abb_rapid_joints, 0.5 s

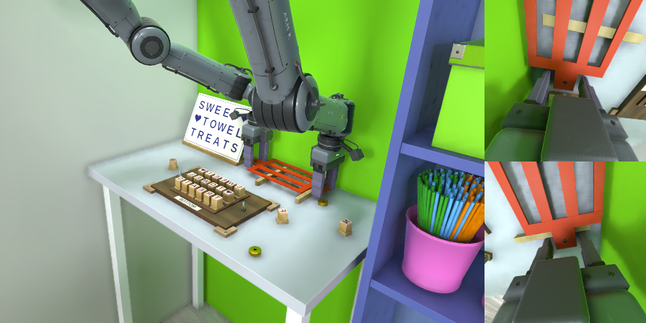R joints 21 2 -8 58 -24 -77 -55, 524 -192 22, 0 0 -100, 100 -8 0, 54. L joints 36 -6 -27 35 -29 -67 -42, 542 58 22, 0 0 -100, -100 7 0, 58. Torso joints 621. Base. Camera -340 -587 495, 72 57 -40, 63 -77 4
T_ROB_R: MoveAbsJ [20.6,2.4,-8.3,57.9,-24.0,-76.9,-55.2], vmax, fine, tool0;
T_ROB_R: g_MoveTo 54.2;
T_ROB_L: MoveAbsJ [35.5,-5.5,-26.6,35.3,-29.2,-67.3,-42.0], vmax, fine, tool0;
T_ROB_L: g_MoveTo 57.9;
Set_torso [620.7];
Set_base [0.0,0.0,0.0];

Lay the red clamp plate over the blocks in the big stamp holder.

T_ROB_R: MoveAbsJ [20.4,2.3,-8.1,58.6,-24.2,-77.3,-55.1], vmax, fine, tool0;
T_ROB_R: g_MoveTo 0.0;
T_ROB_L: MoveAbsJ [35.2,-5.4,-26.3,36.4,-29.8,-68.1,-41.6], vmax, fine, tool0;
T_ROB_L: g_MoveTo 0.0;
Set_base [-0.1,0.0,0.0];
